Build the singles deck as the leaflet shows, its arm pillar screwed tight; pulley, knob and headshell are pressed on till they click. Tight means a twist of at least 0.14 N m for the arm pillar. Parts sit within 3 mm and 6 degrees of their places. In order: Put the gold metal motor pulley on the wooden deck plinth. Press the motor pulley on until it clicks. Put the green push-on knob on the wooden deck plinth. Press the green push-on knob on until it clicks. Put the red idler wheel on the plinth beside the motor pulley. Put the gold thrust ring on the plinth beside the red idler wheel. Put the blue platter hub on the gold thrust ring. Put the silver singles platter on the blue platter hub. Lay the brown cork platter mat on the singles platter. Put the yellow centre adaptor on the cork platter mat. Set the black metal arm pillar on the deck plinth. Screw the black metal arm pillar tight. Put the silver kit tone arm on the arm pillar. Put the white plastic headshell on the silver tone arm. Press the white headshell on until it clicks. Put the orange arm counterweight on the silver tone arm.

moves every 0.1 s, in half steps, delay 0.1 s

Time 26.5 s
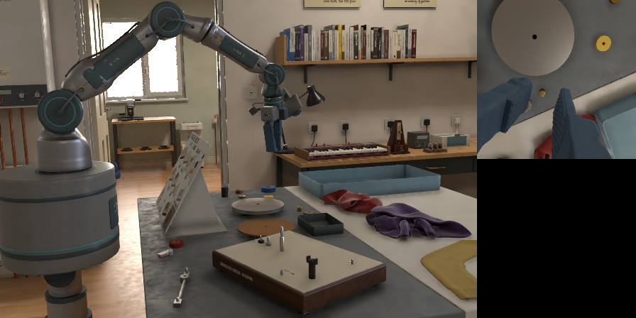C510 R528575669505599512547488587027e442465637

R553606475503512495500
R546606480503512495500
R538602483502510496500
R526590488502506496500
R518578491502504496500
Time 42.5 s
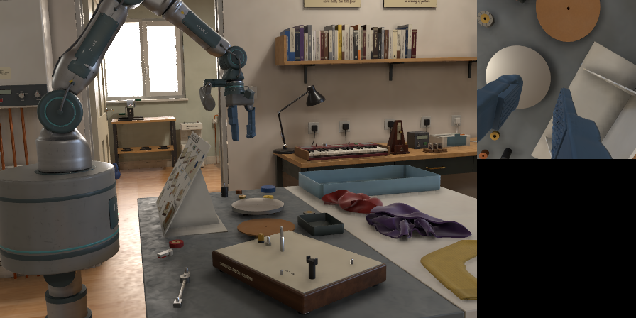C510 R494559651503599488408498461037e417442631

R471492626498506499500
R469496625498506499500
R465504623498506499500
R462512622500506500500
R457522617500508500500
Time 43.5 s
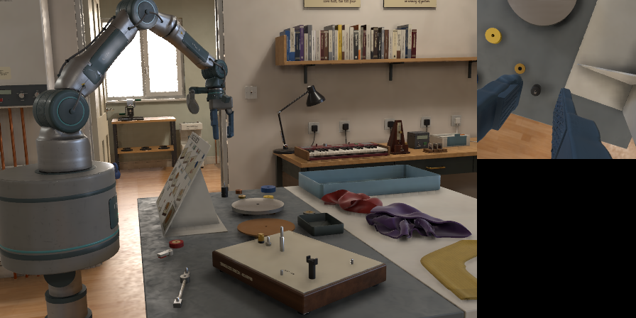C510 R474568713502598481404497474037e416457665

R433594554498508499500
R434600538500508500500
R437602522500508500500
R442600509500506500500
R453590501500504500500
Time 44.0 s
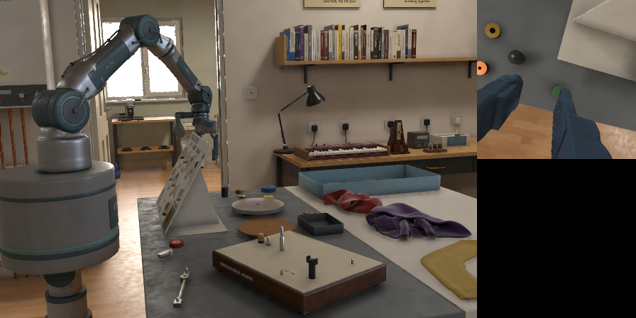C510 R458592726501597477402497481037e414469680

R464578496
R477560493502502501500
R486544493
R493522496
R496506498
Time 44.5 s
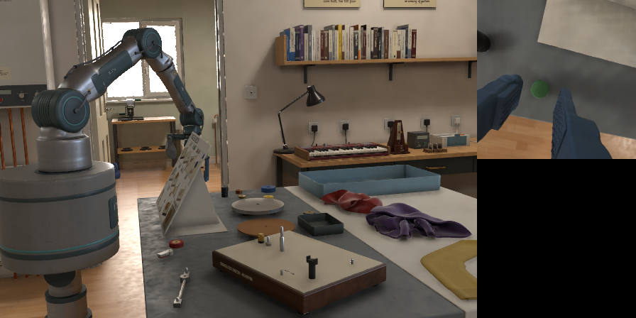C510 R450612726500597477401497484037e414478687

hold
hold
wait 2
R502496496
hold
R500496496
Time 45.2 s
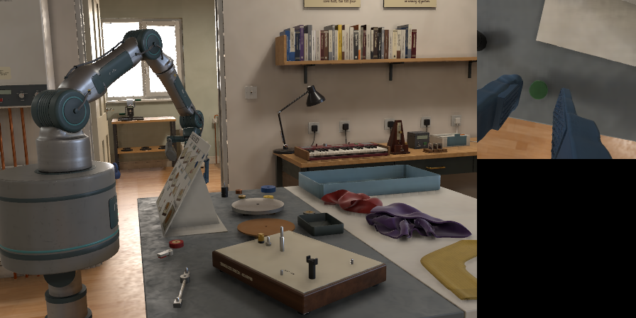C510 R450613726500597477401497484037e415479687

hold
hold
R502506496
R506516492
R509522491
R507520490
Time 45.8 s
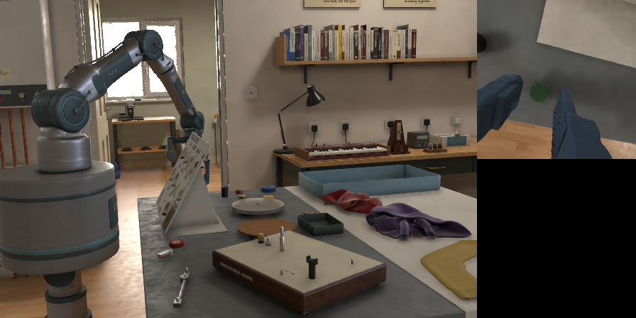C510 R450614725500597477401497484037e416480688

R504520493
R500522491
R499520493
R499516493
R498512495
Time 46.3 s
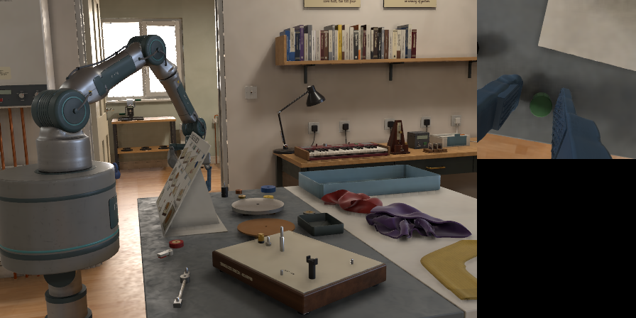C510 R452621723500597477401496484037e418484689

R498508495
hold
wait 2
R499498497500500500480
hold
hold
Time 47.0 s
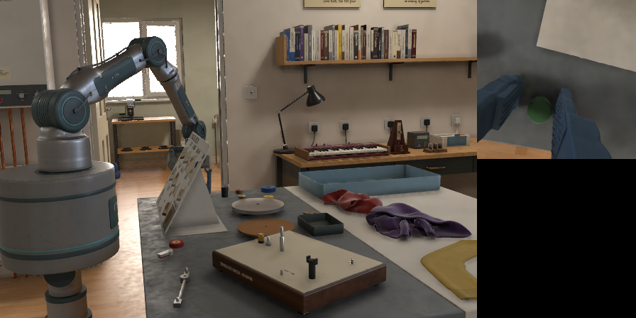C510 R452623723500597477401496484037e418485689

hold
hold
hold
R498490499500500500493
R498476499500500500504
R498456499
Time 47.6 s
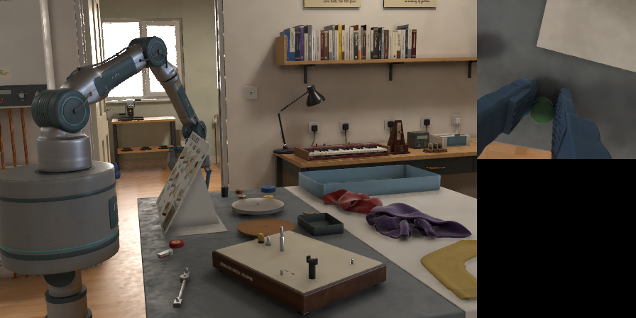C510 R452622723500597477401496484023e418485689

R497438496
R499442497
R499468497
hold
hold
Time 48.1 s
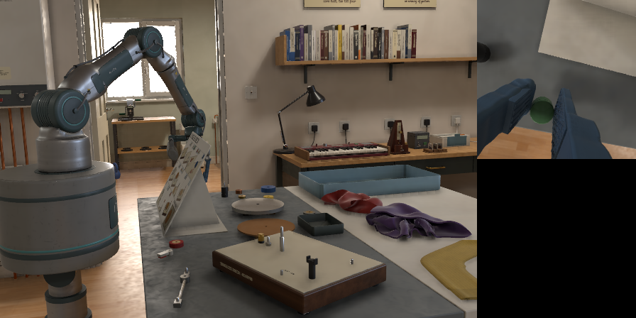C510 R451611723500597478401497484024e416477685

hold
hold
hold
R504474500
R510446503501498498500
R523420507501496498500
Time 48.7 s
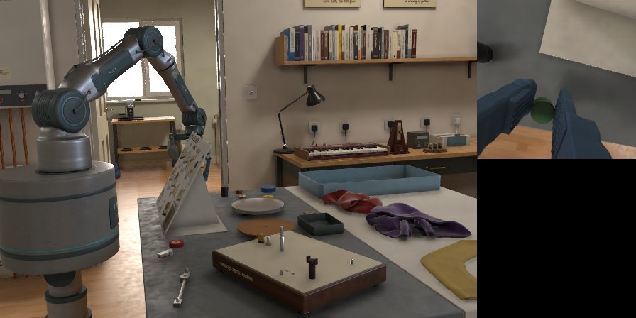C510 R452609723500597477401497484023e416476685

R536410504500494500500
R553398497499494502500
R563392485497492501500
R567396464498490499500
R564406443498488499500
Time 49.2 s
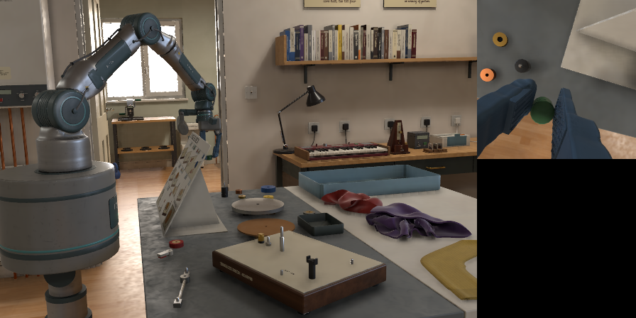C510 R465584723501597478403496478023e416467677

R559418418500488500500
R555430404500490500500
R547442392497490501500
R540454384496490500500
R534464378498490499500
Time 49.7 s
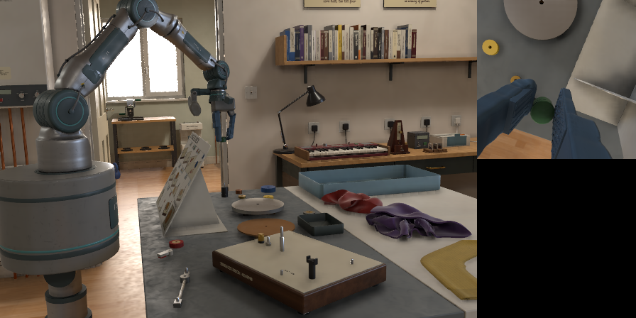C510 R479566700503598478405496468023e417455661

R529472374498492499500
R524478371497492501500
R522484370497492501500
R520488371498492499500
R519490369498494499500
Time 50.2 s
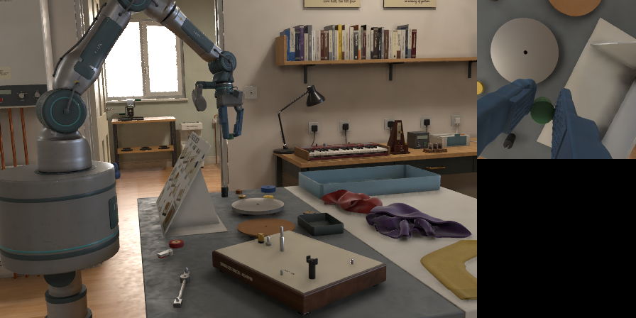C510 R486561667504597478408495460023e415445643

R516494369498494499500
R514496369497494501500
R514500369497494501500
R514502369498494499500
R512504369498494499500
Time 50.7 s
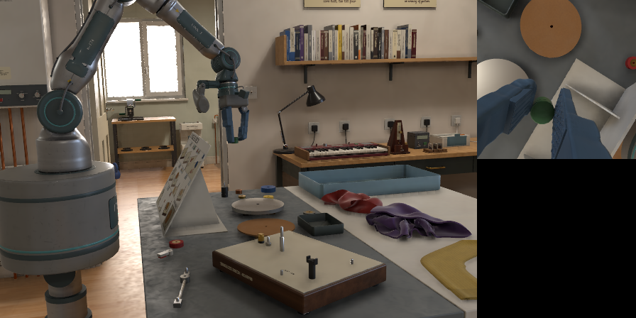C510 R491560634505598478411495455023e414440628

R512506369498494499500
R512508369497494501500
R512510369497494501500
R512512369498494499500
R511512371498494499500
